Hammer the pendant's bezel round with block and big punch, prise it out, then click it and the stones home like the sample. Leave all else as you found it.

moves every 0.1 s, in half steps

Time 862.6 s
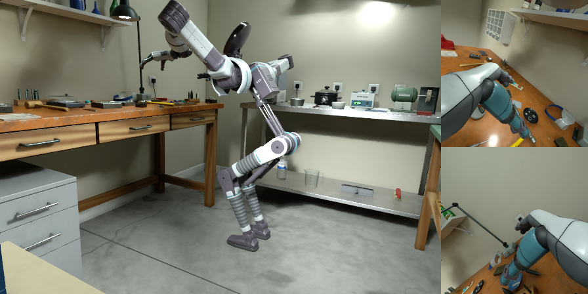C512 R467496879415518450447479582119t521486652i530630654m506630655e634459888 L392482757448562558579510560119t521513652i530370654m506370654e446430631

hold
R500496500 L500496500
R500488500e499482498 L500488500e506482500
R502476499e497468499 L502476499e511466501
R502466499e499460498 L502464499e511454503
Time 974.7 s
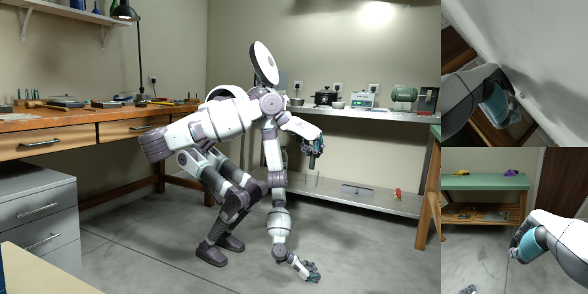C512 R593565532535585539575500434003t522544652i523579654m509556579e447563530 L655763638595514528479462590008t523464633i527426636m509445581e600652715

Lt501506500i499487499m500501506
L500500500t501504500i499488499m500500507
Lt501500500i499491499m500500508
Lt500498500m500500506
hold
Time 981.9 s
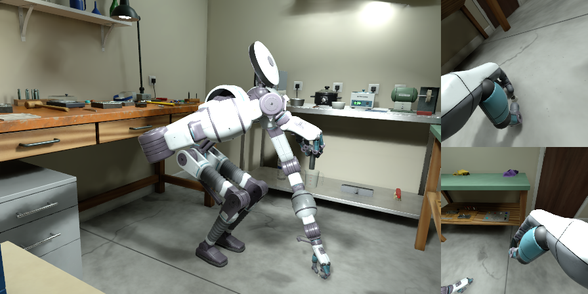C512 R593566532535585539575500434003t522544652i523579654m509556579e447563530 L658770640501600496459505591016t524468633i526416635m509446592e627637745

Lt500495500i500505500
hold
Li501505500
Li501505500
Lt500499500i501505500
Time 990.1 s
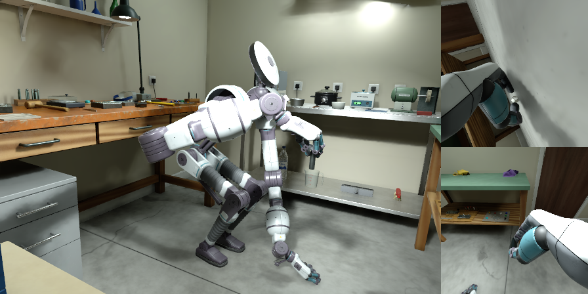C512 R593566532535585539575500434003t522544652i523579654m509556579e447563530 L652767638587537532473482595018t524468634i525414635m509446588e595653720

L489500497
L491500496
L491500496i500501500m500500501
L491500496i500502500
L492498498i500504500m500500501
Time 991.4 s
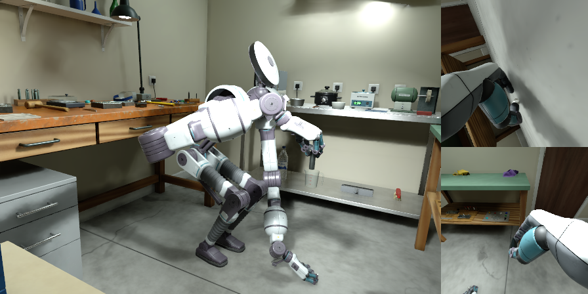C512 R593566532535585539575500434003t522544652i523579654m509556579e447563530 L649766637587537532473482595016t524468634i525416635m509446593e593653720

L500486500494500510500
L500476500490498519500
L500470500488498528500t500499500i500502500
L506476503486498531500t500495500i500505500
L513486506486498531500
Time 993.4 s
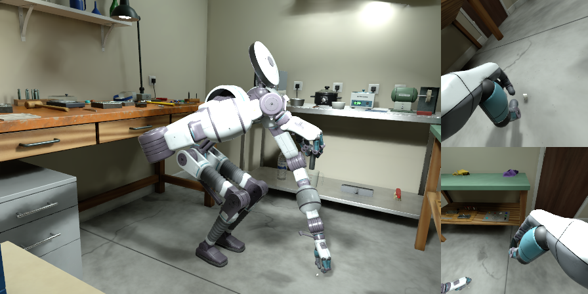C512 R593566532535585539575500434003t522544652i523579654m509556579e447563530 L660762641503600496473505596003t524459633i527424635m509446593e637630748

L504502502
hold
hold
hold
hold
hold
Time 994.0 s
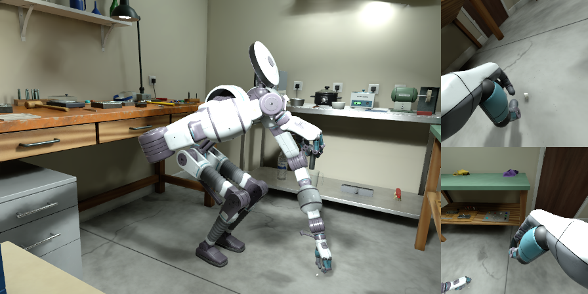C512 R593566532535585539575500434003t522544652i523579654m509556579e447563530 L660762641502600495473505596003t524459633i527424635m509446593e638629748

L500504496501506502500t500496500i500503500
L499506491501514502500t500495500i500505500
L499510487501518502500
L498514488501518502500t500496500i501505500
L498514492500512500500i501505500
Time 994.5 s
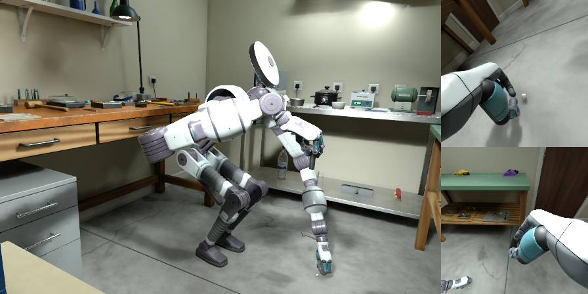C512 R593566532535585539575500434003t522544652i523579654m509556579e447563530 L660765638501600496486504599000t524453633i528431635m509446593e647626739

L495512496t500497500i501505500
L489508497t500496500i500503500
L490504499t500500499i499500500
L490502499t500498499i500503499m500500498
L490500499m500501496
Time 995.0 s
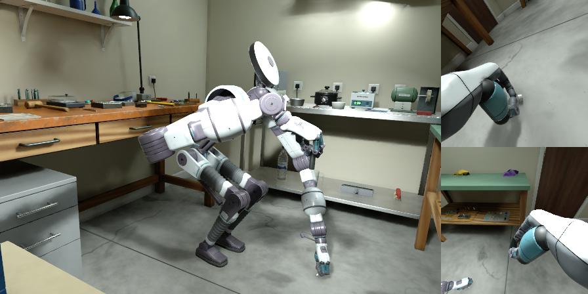C512 R593566532535585539575500434003t522544652i523579654m509556579e447563530 L657766638500600496487504599000t524451633i528434635m509446592e646627738

L488500500t501497498i501504498
L488500500t500498499i500502499m500500496
L490500499m500500496
L492500498
L494498497m500499498
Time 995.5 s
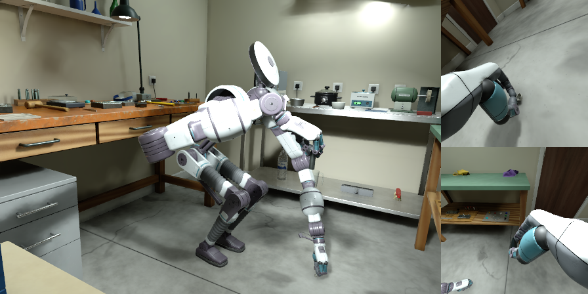C512 R593566532535585539575500434003t522544652i523579654m509556579e447563530 L654766637500600496487504599000t524451633i528435635m509446586e644628739

L495496499t500499499i500501499m500499499
L497492502
L499488503
L500486500
L499488498
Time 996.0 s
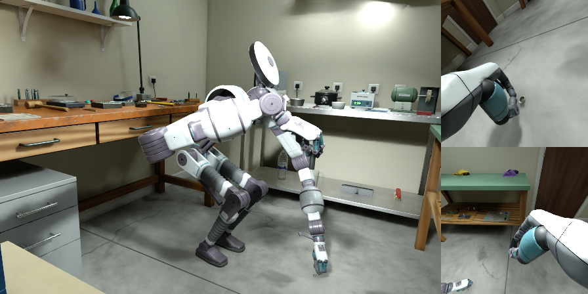C512 R593565532535585539575500434003t522544652i523579654m509556579e447563530 L654764637501600496487504599000t524452633i528435635m509445585e644627741

L500494500
hold
hold
Rt503525490i504474490
hold
hold
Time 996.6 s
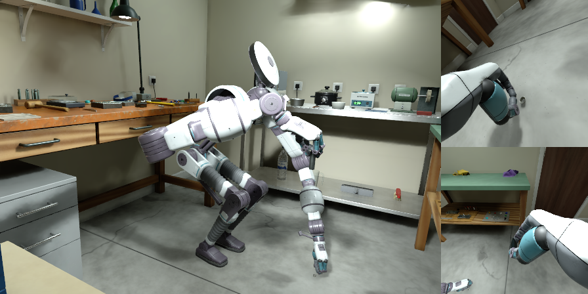C512 R593566532535585539575500434003t521544652i523579654m509556579e447563530 L654763637500600496487504599000t524452633i528435635m509445585e645627741

hold
L499500498500494500500t501500500i500499500m500500501
L497500499500486500500t500507501i499492500m500500503
L495500499500476500500t500514502i498484500
L496500500500468500500t500515500i498483500m500500503
L496502500500464500500t500510500m500500505
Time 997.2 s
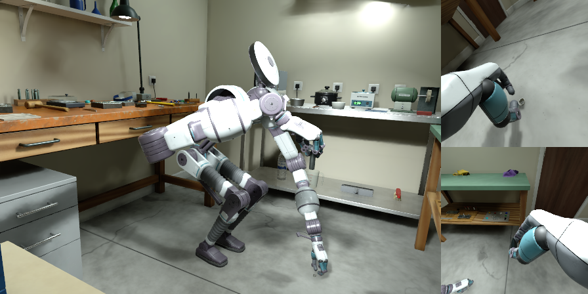C512 R593566532535585539575500434003t521544652i523579654m509556579e447563530 L653763637500600496471504596011t524464634i526420635m509445588e633633747

L497502502499464498500e400546523
L497502502499464498500
L497500502501464497500
L494500501501464497500
L497502502501464497500
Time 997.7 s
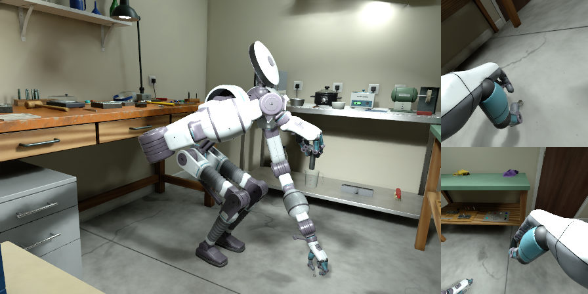C512 R593566532535585539575500434003t521544652i523579654m509556579e447563530 L652763637501600496441504581017t524468634i525415635m509445593e608644750

L497504502501466497500
L494504501501468497500
L494508501501478497500
L494512501501488497500
L494514501
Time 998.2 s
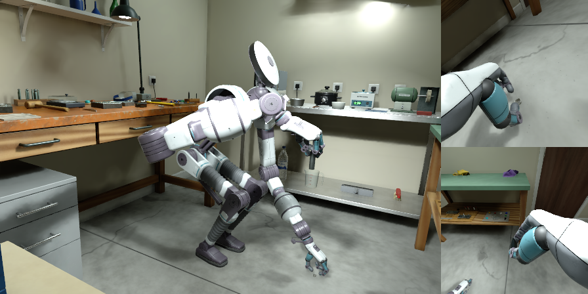C512 R593565532535585539575500434003t521544652i523579654m509556579e447563530 L651765638503600497424504565017t524468634i525415635m509445593e590650745

L496510500
L498506501
hold
hold
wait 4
L500502500
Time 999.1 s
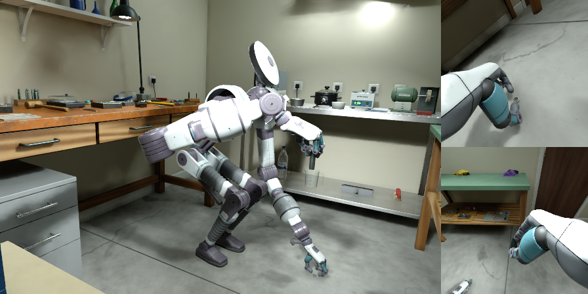C512 R593566532535585539575500434003t521544652i523579654m509556579e447563530 L650767638503600497424504565017t524468634i525415635m509445593e588651744

L500506500
L498510501500498500500
L497512499t500498499i500502500
L497510499t500495499i500505500
L501506502t500495500
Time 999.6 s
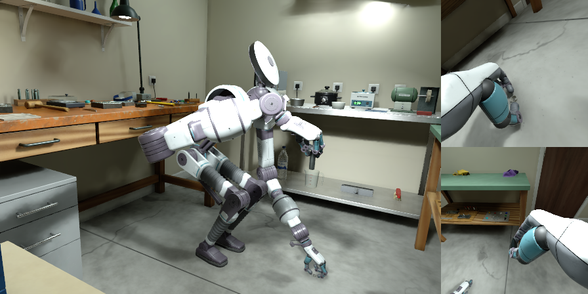C512 R593566532535585539575500434003t521544652i523579654m509556579e447563530 L650769638503600497423504564014t524466633i526417635m509445593e587651742

L501502502i501505500
Li501505500
Lt500499500i501505500
Lt500498500i500505500
Lt500497499i500505500
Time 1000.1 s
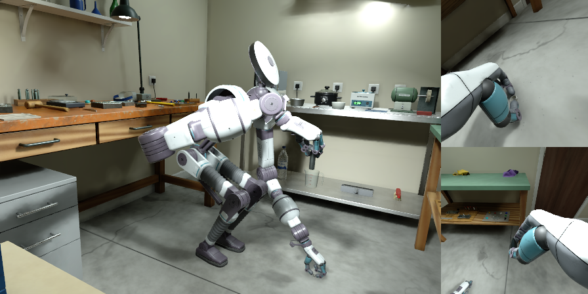C512 R593566532535585539575500434003t521544652i523579654m509556579e447563530 L650769638503600497423504564007t524462634i527425635m509445593e587651742

Lt500500499i500501499
Lt500499498i500502498m500500498
Lm500501496
Lt500496499i500503499
Lm500500496
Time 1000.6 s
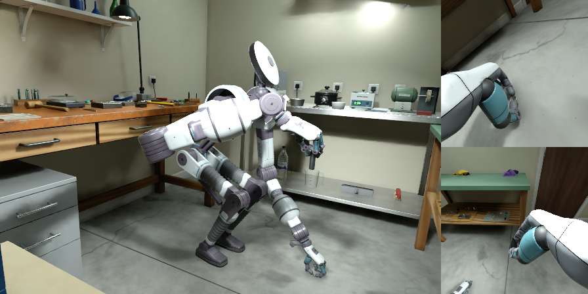C512 R593566532535585539575500434003t521544652i523579654m509556579e447563530 L650769639503600497423504564005t524462632i527426634m509446589e587651742

hold
Lm500499497
Rt505526491
L500498500
L500492500
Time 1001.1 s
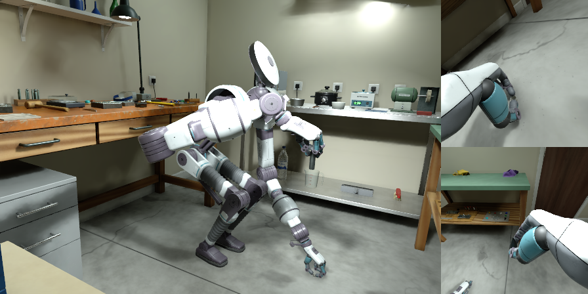C512 R593566532535585539575500434003t522544653i523579654m509556579e447563530 L650769639503600497423504564005t524461633i527426635m509445585e587651742

L500484500i501504499
L500478500t501496499m500500498
L500476500t501497499m500500497
L500478500i500503499
L500482500
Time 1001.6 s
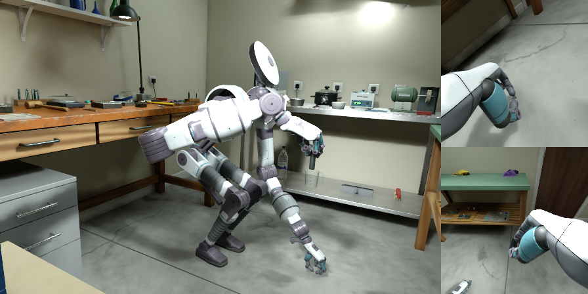C512 R593565532535585539575500434003t522544653i523579654m509556579e447563530 L650764639503600497423504564005t524461633i527427635m509445583e587650746

L502488499m500500499
L502494499
hold
hold
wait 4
L500490500
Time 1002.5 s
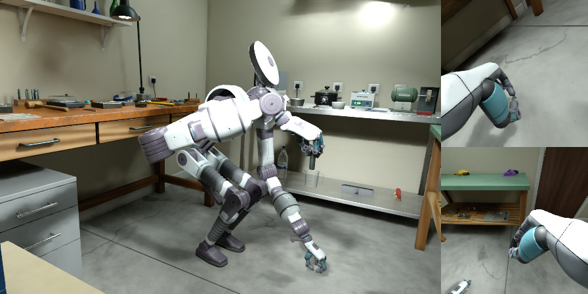C512 R593566532535585539575500434003t522544653i523579654m509556579e447563530 L650762639503600497423504564005t524461633i527427635m509445582e588650746

L500480500e509494516
L500468500
L502454499497502499500
L508436502
L515422503497502502500t500497499i501504498
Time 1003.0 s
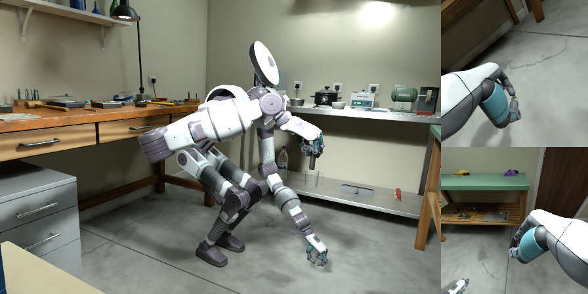C512 R593566532535585539575500434003t522544653i523579654m509556579e447563530 L651749639504600496424506565005t524461633i527427635m509445582e590648753

L526412501495502503500e545474546
L532408500492502502500t500496499m500500499e555470547
L539402500490504503500i501505498m500499498e560466544
L541400499491504505500t501494498m500499498e562462543
L544398500490504503500i501506497e564460539
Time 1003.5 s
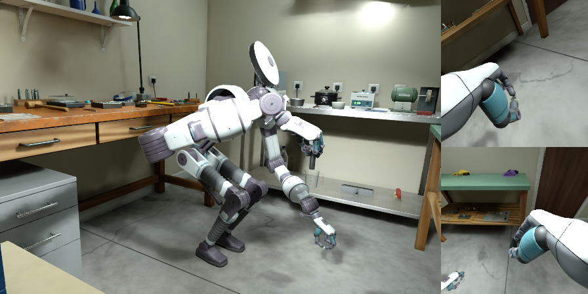C512 R593565532535585539575500434003t522544653i523579654m509556579e447563530 L661722638501599488426509566005t524461634i527428635m509444580e604639765

L542400501490504503500t501493497m500500499
L542400501490504503500m500500499
L544398500490504503500
L542400501491504505500
L541400499491504505500e564446528
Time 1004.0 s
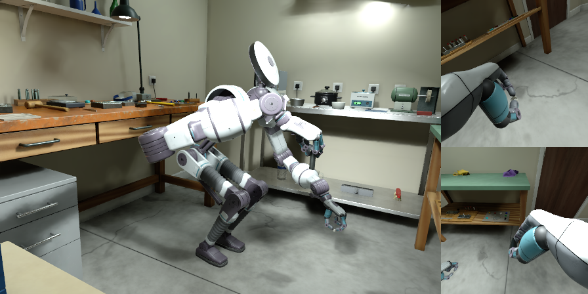C512 R593566532535585539575500434003t522544653i523579654m509556579e447563530 L672695638498598480428512568005t524461634i527428635m509444579e619628775

L543398498490504503500e563444526
L542398501490504503500
L539400503490504503500t501494498i501505498
L537398504490504503500t501493497i501506497
Rt503526490i504475491 L531398505492504502500t501494497i501505497
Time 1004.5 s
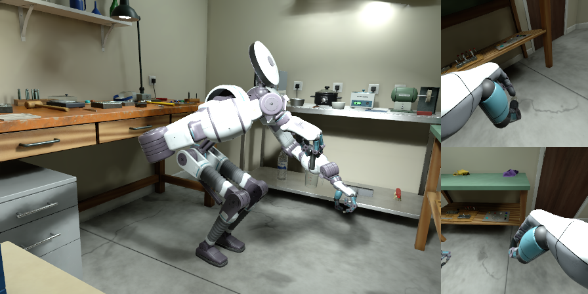C512 R593566532535585539575500434003t522544653i523579654m509556579e447563530 L682667638495596472430517569005t524461634i527427635m509444579e634613782

L527394507492504502500t501495498
L520394511493504504500t501497499i500503499e544430528
L520392514493504504500t500496498i500503498m500500501e540426530
L518394515492504502500t500495498i500504498e535428528
L518394515494502501500m499500500e529430527
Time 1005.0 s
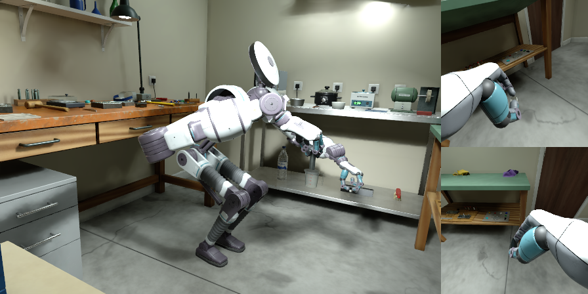C512 R593566532535585539575500434003t521544653i523579654m509556579e447563530 L687637641492594466432520570005t524461634i527427635m509444580e644595789

L518394515495502503500t501494497i501505497m500500499
L517392513493504504500t501495498i501505498
L519394512492504502500i501504498
L519394512492502502500i501505498
L518394515494502501500t501494497
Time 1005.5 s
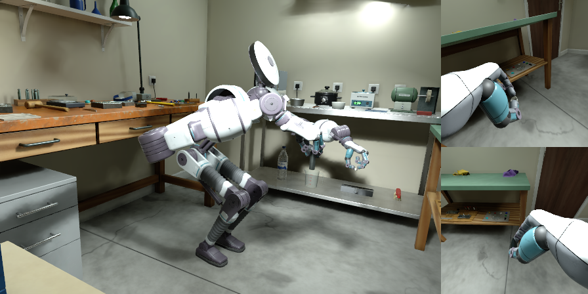C512 R593566532535585539575500434003t521544653i523579654m509556579e447563530 L692608644490591460433523570005t524461634i527427635m509444579e650576795

L518396515495504503500t500496498i500503498
L516404512495504503500t500497499i500503499m500500501
L513420511494502501500t500496498
L509444508
L507464505497502502500t501497499m500501501
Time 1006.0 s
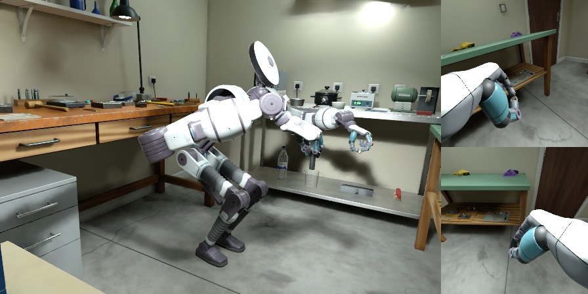C512 R593565532535585539575500434003t521544653i523579654m509556579e447563530 L695586647488589457434525571005t524461633i527427636m509444580e653563799

L503484501m500501502
hold
L500500500t500497499
hold
hold
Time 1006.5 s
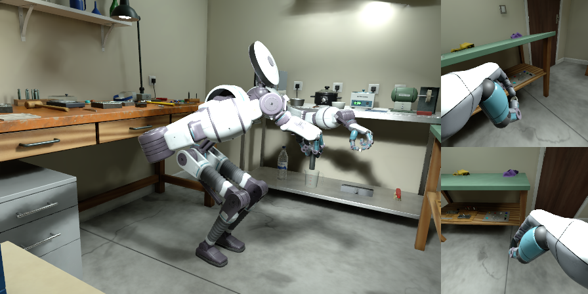C512 R593565532535585539575500434003t521544653i523579654m509556579e447563530 L695585647487589456434525571005t524461634i527427636m509445581e653562799

R500494500 L500494500
R500486500e498486501 L500488500e498490501
R498478501e497474502 L500480500e497486499
R498472501e495464503 L499472503e495484499
R498468501e494458501 L498468501e494484497
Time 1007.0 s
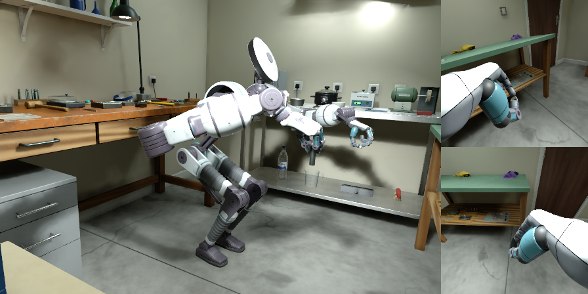C512 R593560532535585539575500434003t521544653i523579654m509556579e446557530 L695580647487589456434525571005t524461634i527427636m509445581e652559798

R500458500499500498500e492446502 L500460500499500498500e495478496
R500454500e494440501 L500456500e495476496
R498448501e493434500 L500450500e497472495
R500450500e494438501 L500452500e497472495
R500456500e494440501 L498456501e496472493
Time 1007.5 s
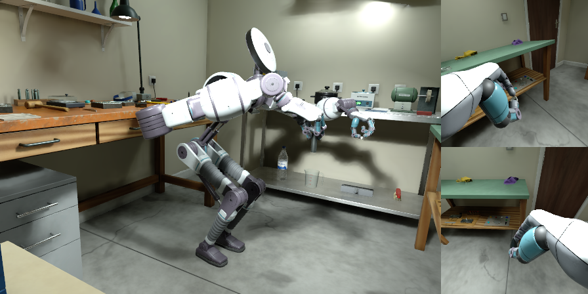C512 R593547532535585539575499434003t521544653i523579654m509556579e444541530 L695567647487589456435526571005t524461634i527427636m509445581e651552797

R499458498e494442501 L500460500e495470496
R500462500e495446503 L500464500e495472496
R500460500e494442501 L500460500e495470496
R500458500t504526489e494442501 L500460500e495468496
R500458500e494442501 L500460500e497468495
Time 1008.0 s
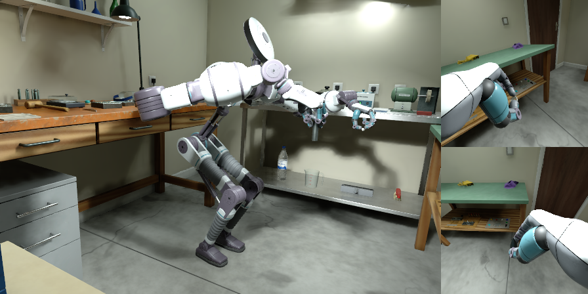C512 R593536532535585539575499434003t521544653i523579654m509556579e443525531 L695556647488589456435526571005t524461634i527427636m509445581e650544796

R500462500e494444501 L500462500e497470495
R500458500e496444500 L500460500e498470497
R500462500e498454501 L500464500e498470497
R500462500e498460501 L500464500e498470497
R499466498e498464501 L500466500e496472498
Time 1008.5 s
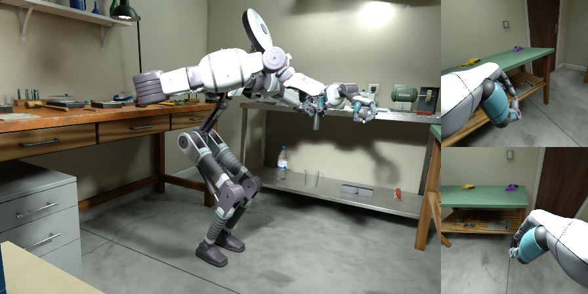C512 R593526532535585539575499434003t521544653i523579654m509556579e442511531 L695546647488589456435526571005t524461634i527427636m509445581e649536795

R499464498e500466500 L500464500e498470497
R500462500e503470501 L500462500e498470497
R500460500e504470500 L500462500e498470497
R500464500e503472501 L500464500e498470497
R500464500e504476500 L500464500e498470497
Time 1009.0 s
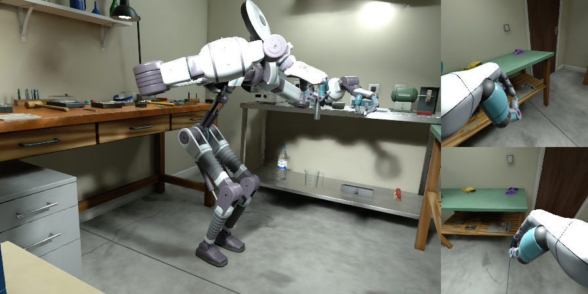C512 R593516532535585539575499434003t521544653i523579654m509556579e442502531 L695536647488589456435526571005t524461634i527427636m509445581e649528794

R500460500e504476500 L500462500e498468497
R500456500e506474499 L500460500e498466497
R500458500e504474500 L500460500e498466497
R500456500e504474500 L500458500e498464497
R500456500e504472500 L500456500e498464497
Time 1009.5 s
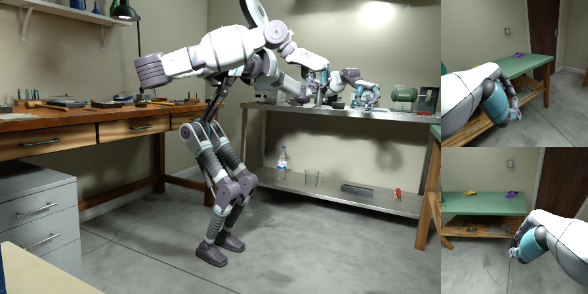C512 R593505532535585539575499434003t521544653i523579654m509556579e444496531 L695524647488589456435526571005t524461634i527427636m509445581e648519793

R500454500e504468500 L500454500e498462497
R500456500e504468500 L500456500e498462497
R500456500e503468501 L500458500e499462498
R500458500e504470500 L500460500e499464498
R500460500e503472501 L500462500e496466498
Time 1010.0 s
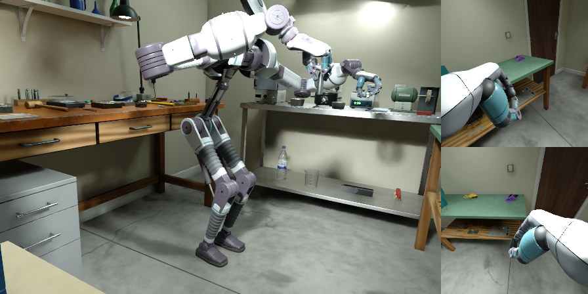C512 R593493532535585539575499434003t521544653i523579654m509556579e445487531 L695513647488589456435526571005t524461634i527427636m509445581e648508792

R500456500e504468502 L500458500e496464498
R500456500e504466502 L500456500e496460498
R500456500e502466503 L498456501e496460498
R498458501e502466503 L498458501e495462499
R498458501e502468503 L500460500e494462497
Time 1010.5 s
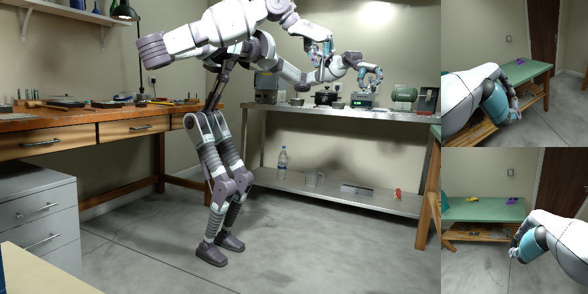C512 R593482532535585539575499434003t521544653i523579654m509556579e446478532 L695501647488589456435526571005t524461634i527427636m509445581e647498792

R500462500e503468505 L500464500e494462497
R500468500e501468506 L500470500e492464498
R500478500e500474507 L500480500e490470499
R500486500e500484504 L500486500e492482498
Re504494502 L498496501e496494498
